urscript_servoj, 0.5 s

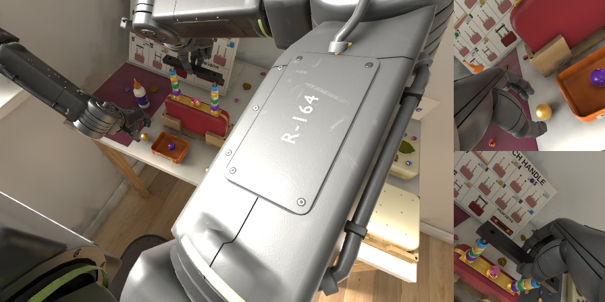R joints 107 13 -114 101 63 -68 98, 531 25 265, 0 0 -100, 100 0 0, 15, tips 12 25 105, 20 52 106, 4 52 106, -8 36 47, -19 35 42. L joints 77 41 -128 118 16 -69 119, 426 166 41, -1 0 -100, -99 -17 1, 45, tips 13 -11 104, 20 -68 105, 6 -68 105, -8 -34 55, -18 -33 50. Torso joints 786. Base. Camera 149 -220 644, 47 17 -87, 41 -91 4
servoj([1.8687, 0.2316, -1.9833, 1.7711, 1.1034, -1.1887, 1.7024]) # right
rq_move(209) # right
set_thumb([0.012, 0.025, 0.105]) # right
set_index([0.020, 0.052, 0.106]) # right
set_middle([0.004, 0.052, 0.106]) # right
set_ring([-0.008, 0.036, 0.047]) # right
set_little([-0.019, 0.035, 0.042]) # right
servoj([1.3468, 0.7228, -2.2288, 2.0560, 0.2776, -1.2093, 2.0746]) # left
rq_move(112) # left
set_thumb([0.013, -0.011, 0.104]) # left
set_index([0.020, -0.068, 0.105]) # left
set_middle([0.006, -0.068, 0.105]) # left
set_ring([-0.008, -0.034, 0.055]) # left
set_little([-0.018, -0.033, 0.050]) # left
set_torso([0.786])
set_base([0.000, 0.000, 0.0000])

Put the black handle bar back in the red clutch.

servoj([1.8266, 0.2228, -2.0037, 1.7622, 1.0548, -1.1765, 1.7288]) # right
rq_move(255) # right
set_thumb([0.015, 0.049, 0.096]) # right
set_index([0.018, 0.039, 0.101]) # right
set_middle([0.004, 0.041, 0.101]) # right
set_little([-0.018, 0.035, 0.042]) # right
set_thumb([0.013, -0.010, 0.104]) # left
set_index([0.020, -0.069, 0.105]) # left
set_middle([0.005, -0.069, 0.105]) # left
set_base([0.000, 0.000, -0.0001])
